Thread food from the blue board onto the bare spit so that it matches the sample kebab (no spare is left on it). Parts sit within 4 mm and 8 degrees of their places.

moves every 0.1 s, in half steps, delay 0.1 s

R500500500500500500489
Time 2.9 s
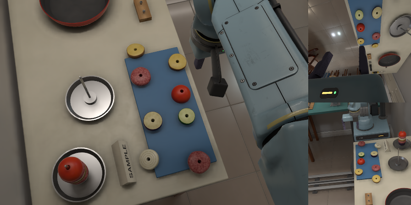C569 R521625317500600500404500472072e534565238

R498506500498504500500
R496514499494510503500
R491524498491520506500
R489532496489528506500
R487538496485530507500
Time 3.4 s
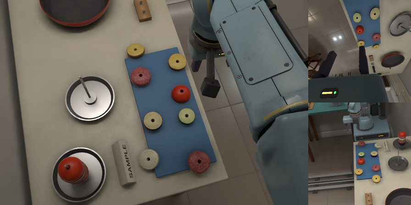C569 R520629317497600495401496483061e534565239

R485538497485532509500
R485538499485532509500
R485538497485532507500
R485540497485532507500
R485538497485532509500
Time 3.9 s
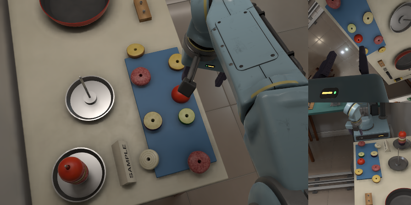C569 R516640316487598484402489515061e533569246

R485538499485532509500
R485538499485532509500
R485538497485532509500
R485538499485532507500
R485538499485532507500
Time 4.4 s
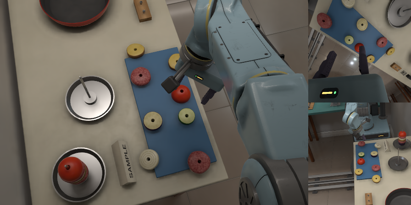C569 R512650315473593477412486546061e532572252

R485538499487532509500
R485538499487532509500
R484538499485532509500
R484538499485532507500
R484540499485532507500
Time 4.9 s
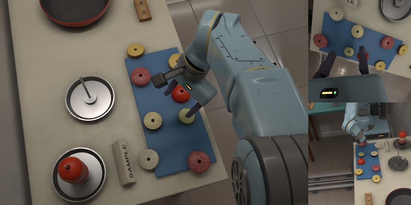C569 R507661315458587475432488572061e532575257

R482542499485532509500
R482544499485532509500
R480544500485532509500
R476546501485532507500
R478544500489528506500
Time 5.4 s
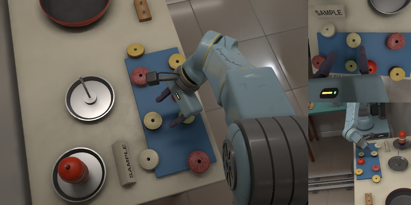C569 R502673315444580478458495591061e531580263

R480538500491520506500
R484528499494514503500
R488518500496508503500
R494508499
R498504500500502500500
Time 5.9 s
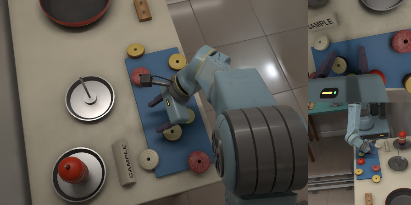C569 R497681315438577482472500596061e529584267

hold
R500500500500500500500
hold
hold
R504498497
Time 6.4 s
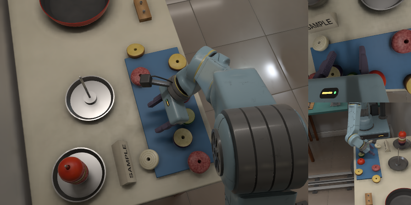C569 R497681315438577482472500596061e528584267

R516494489
R535488479
R557488469
R572494460
R562506464
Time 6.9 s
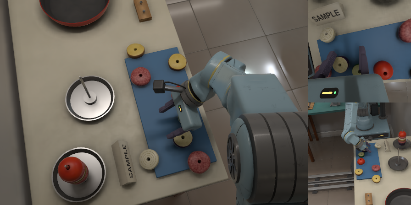C569 R507679310438577483473500596061e532581264

R540516476
R520518488
R509512494
R504506497
hold
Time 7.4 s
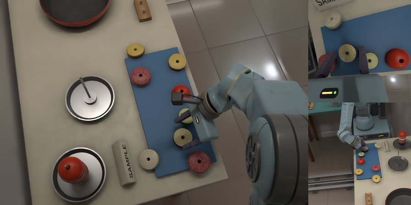C569 R515682305438577482472500596061e538580263

R502502500
hold
hold
hold
R498498498500492500500
R497496496500482500500
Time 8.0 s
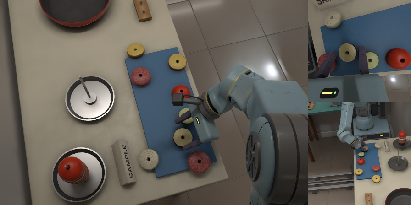C569 R515683304438577482472500596061e538580264

R497496494500472500500
R497496493500466500500
R497494493500464500500
R497494493500462500500
R497496493500462500500
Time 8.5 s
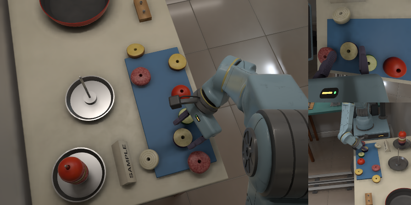C569 R514681303445577467448500586061e537582266

R497496493500462500500
R496496491500462500500
R497498493500464500500
R497498493500464500500
R497500493500464500500
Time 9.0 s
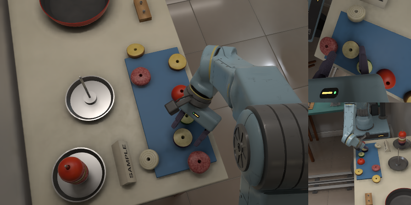C569 R513680301460577450421500562061e535584268

R495502493500462500500
R495504493500462500500
R497506493500470500500
R497508494500478500500
R497508496500486500500
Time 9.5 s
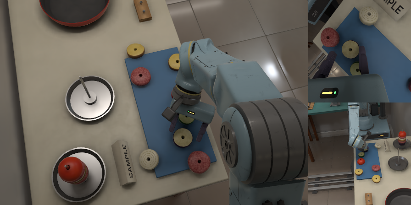C569 R512681299479577439405500532061e532587271

R495506497500492500500
R498504498500496500500
hold
R500502500
hold
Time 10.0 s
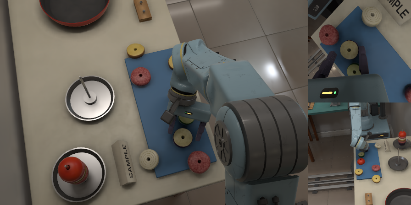C569 R512682298484577438403500524061e531588272

hold
hold
R500510492
R502520487
R502524489
R501524496
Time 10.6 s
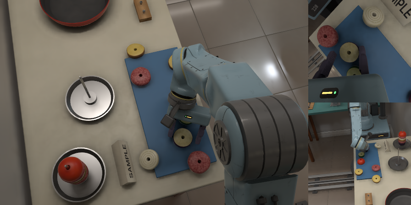C569 R512685296484577438403500525061e531588272

R502516500
hold
hold
R500500500500500500485
hold
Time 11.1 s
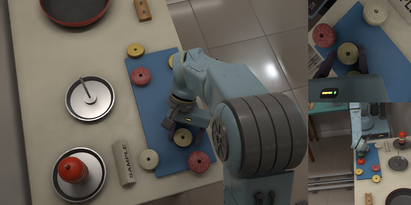C569 R512688296484577438403500525061e531590273

hold
hold
R500500500500500500493
hold
hold
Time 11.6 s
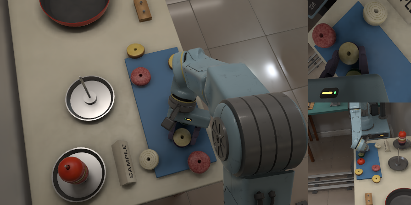C569 R512688296484577438403500525048e531590273

R500500500500500500506
hold
hold
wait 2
R494476503500504500500
R485452507500510500500
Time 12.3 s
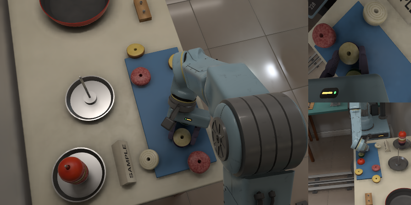C569 R512688296484577438403500525048e531590273

R468434516500522500500
R452430525500532500500
R443434531500536500500
R439448532498536500500
R435458535498538500500
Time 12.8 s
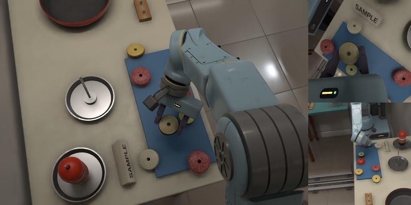C569 R501670302469577444413500549048e530584267

R437466534500538500500
R437466534500538502500
R437468534500538502500
R437466534500538500500
R437466534500536500500
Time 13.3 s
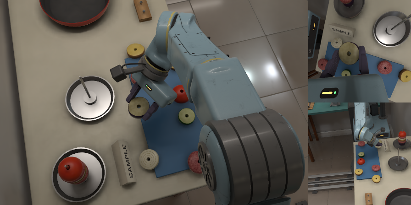C569 R483660312451576458436500576048e524582264

R440466536500536500500
R440468536500538500500
R443470531502534500500
R452474527502530500500
R467482519500520500500
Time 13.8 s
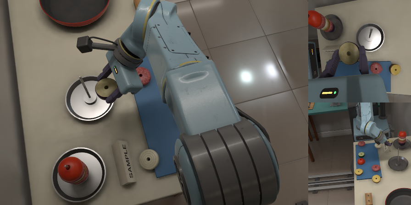C569 R467652321440577477464500593048e517582261

R484490511500510502500
R493496507500506502500
R496498503
hold
hold
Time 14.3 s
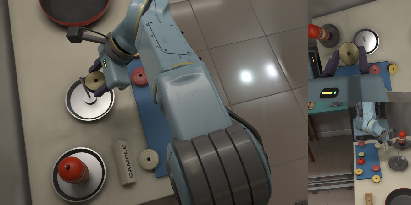C569 R463649324438576482472500596048e515581260

hold
R481502510
R463502519
R450504526
R450506528500502500500
R465516519
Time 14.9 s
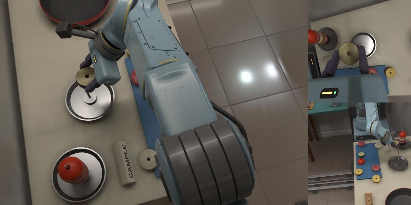C569 R456650327438577482472500596048e511585263

R485524507
R496526503
R500534502
R500558500
R500582498
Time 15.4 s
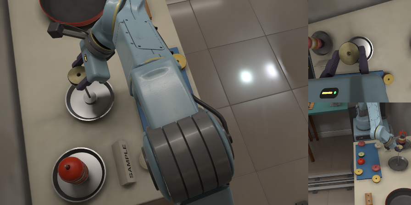C569 R452656330438576482473500596048e508590267

R500594500
R500592500
R502578500
R502558500
R500536498
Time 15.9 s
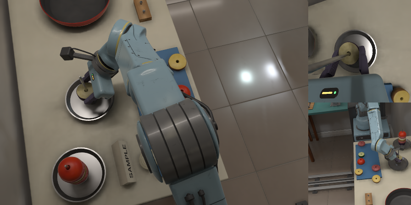C569 R452680330438576482472500596048e506599273

R500518500500500500519
R500506500
hold
hold
hold
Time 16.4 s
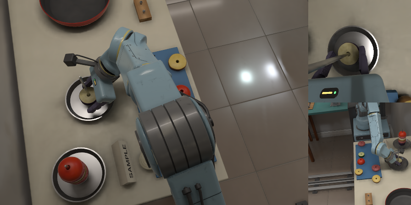C569 R452685330438576482473500596067e505601275

hold
R518490507
R536478516
R561468523
R579466528
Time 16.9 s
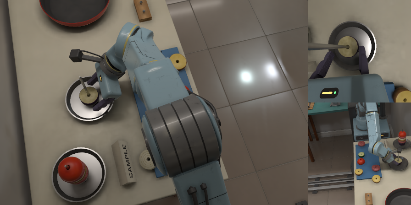C569 R457682332438576482473500596067e507600275

R589472538
R584484547
R581500552
R577512552
R558522540
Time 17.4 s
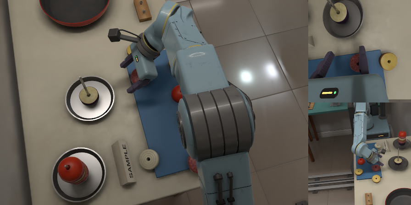C569 R480677344438576482473500596067e520601280

R537526525
R519520513
R509512506
R502506502
R502504502
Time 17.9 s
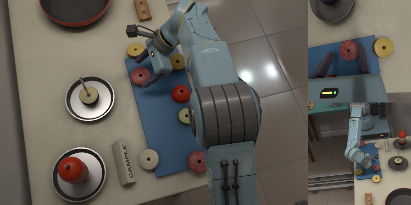C569 R488682349438576482472500596067e525608285

hold
R500500500
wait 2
R493508495
R488518492
R493524493
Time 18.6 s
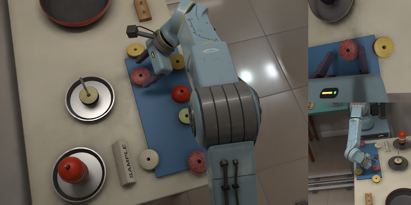C569 R487683349438576482473500596067e525608286

R499524496
R502514498
R500504500
hold
R500500500502500500487
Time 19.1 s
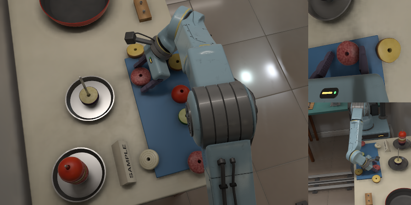C569 R486688348438576482472500596067e524609286

R500500500
R500500500500500500500
hold
hold
hold
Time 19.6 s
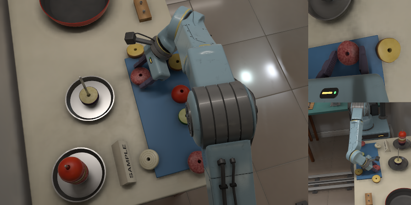C569 R486688348438577482472500596055e524609286

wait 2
R495478497
R490450492
R477424478
R465414466
R453414454
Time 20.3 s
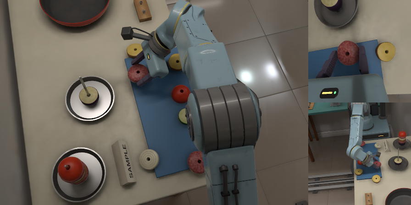C569 R484678345438577483473500596055e523603282

R445422447
R440426442
R440430440
R449442449
R462456462
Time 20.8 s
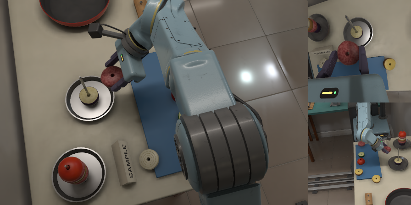C569 R469657331438577483473500596055e517586267

R475472478
R487486486
R495494495
R498496498
hold
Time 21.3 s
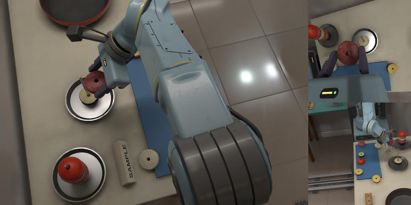C569 R463650325438577483473500596055e515582261

hold
hold
R483500509
R467502517
R453504523
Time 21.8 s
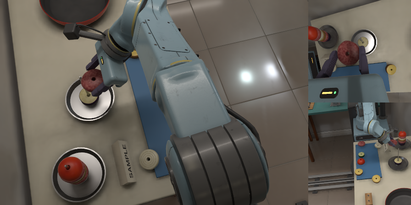C569 R460649326438576483473500596055e514583261

R452504525
R465512519
R483522509
R494524503500500500500
R498528500
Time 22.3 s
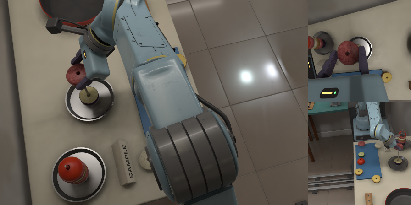C569 R452653331438577482473500596055e509589266

R500548500
R502568500
R500582500
R500586500e484532521
R500570500
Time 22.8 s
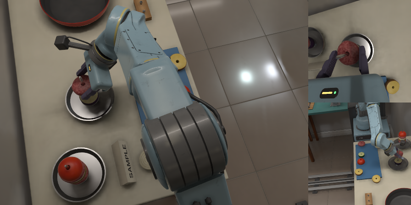C569 R451670331438577482472500596055e507594270

R500550498
R502530500
R500516500500500500508
R500504500
hold
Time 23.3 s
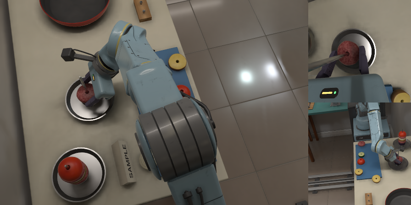C569 R452680331438577482472500596058e505599274

hold
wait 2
R518490509
R540480517
R570478527
R588482532
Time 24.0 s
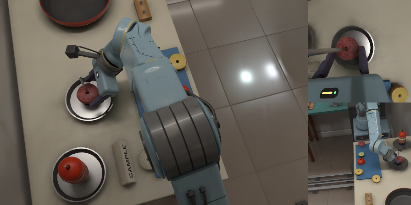C569 R456678332438577482472500596063e508599274

R597490541
R596496545
R597500549
R595502551
R595506551
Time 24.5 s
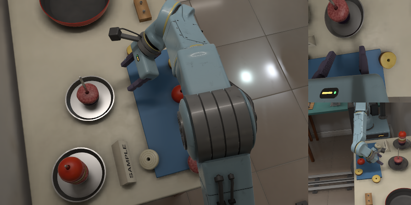C569 R481675343438577482472500596063e521601280

R595508551
R593514550
R586522547
R570528538
R550528525
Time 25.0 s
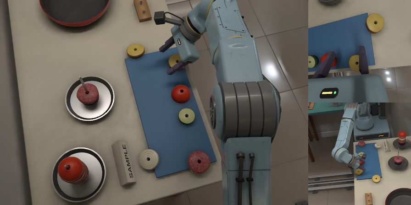C569 R507678357438577482472500596063e536613290

R527522515
R512514508
R503506504
R502504502
hold
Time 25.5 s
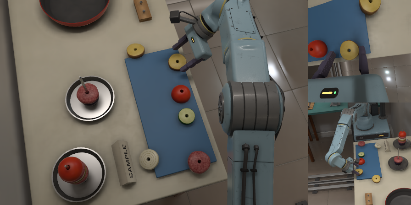C569 R514683361438577482472500596063e540620293

hold
hold
R493506495
R490514492
R493520493
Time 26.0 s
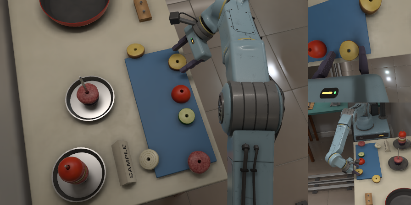C569 R514685361438577482472500596063e540620293

R499520496
R500512498
hold
hold
R500500500500500500487
hold
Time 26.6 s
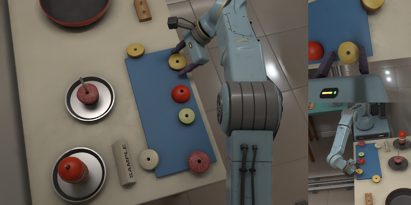C569 R513688360438577482472500596063e540620293

hold
hold
R500500500500500500496
hold
hold
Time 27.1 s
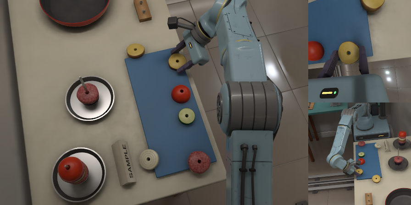C569 R513688360438577482472500596052e540620293

hold
R495478497
R486452492
R469432477
R451426465
R434430452
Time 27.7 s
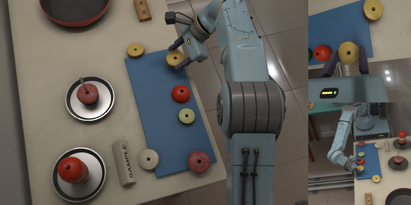C569 R510679358438577482472500596052e538613290

R422442446
R420452442
R417454440
R417456440
R420458442
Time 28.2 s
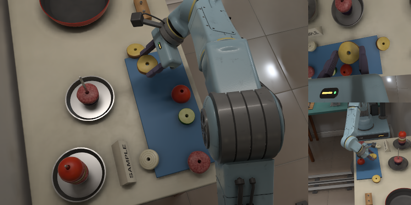C569 R489663343438577482473500596052e526594277

R418456442
R420456444
R434464453
R448472463
R469484477
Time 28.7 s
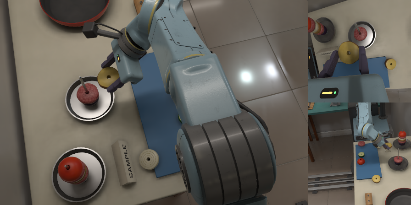C569 R468652328438577482473500596052e517583263

R484492489
R493496495
R495498497
hold
hold
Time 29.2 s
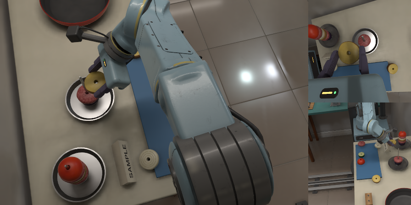C569 R463650324438577482473500596052e515582260

hold
R483500509
R463502521
R450506528
R452508527
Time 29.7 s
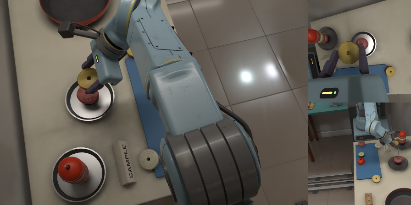C569 R458650327438577482472500596052e513584262

R467516519
R487524507
R498528500
R500538500
R500564500
